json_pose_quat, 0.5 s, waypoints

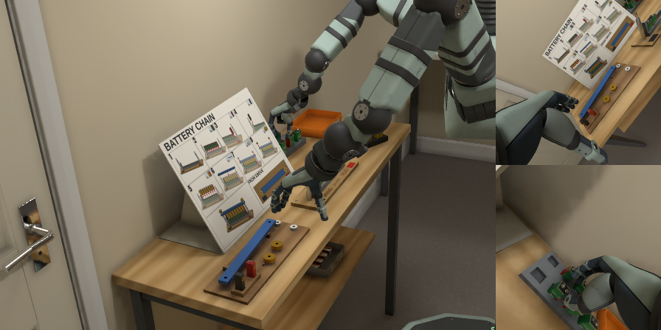R 595 -236 877, 1 -2 -100, 94 -33 1, 29, tips 13 18 104, 20 60 105, 5 61 106, -9 34 55. L 411 419 995, 0 0 -100, -94 34 0, 81, tips 13 10 103, 18 -89 104, 3 -89 105, -11 -90 102. Base. Camera 204 1479 1623, 26 -86 -43, -97 -25 -7
{"right": {"position": [0.595, -0.236, 0.877], "rotation": [0.010, 0.817, 0.577, -0.003], "gripper": 0.029, "thumb": [0.013, 0.018, 0.104], "index": [0.020, 0.060, 0.105], "middle": [0.005, 0.061, 0.106], "ring": [-0.009, 0.034, 0.055]}, "left": {"position": [0.411, 0.419, 0.995], "rotation": [0.000, 0.574, -0.819, -0.002], "gripper": 0.081, "thumb": [0.013, 0.010, 0.103], "index": [0.018, -0.089, 0.104], "middle": [0.003, -0.089, 0.105], "ring": [-0.011, -0.090, 0.102]}, "base": [0.000, 0.000, 0.000]}

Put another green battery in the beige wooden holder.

{"right": {"position": [0.596, -0.235, 0.848], "rotation": [0.008, 0.819, 0.574, 0.000], "gripper": 0.030}}
